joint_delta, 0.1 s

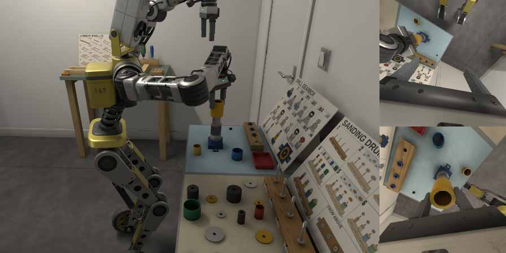R joints 101 52 -83 110 102 -102 -61, 402 -214 199, 0 0 -100, -87 -50 0, 54. L joints 151 -17 -138 38 -9 110 -139, 401 -47 452, 0 0 -100, 0 100 0, 110. Torso joints 372. Base. Camera 38 -1248 613, 21 88 -43, 97 -23 0

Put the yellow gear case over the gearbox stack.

R468508488517470529502490 L501501500501500499500500 B500500500
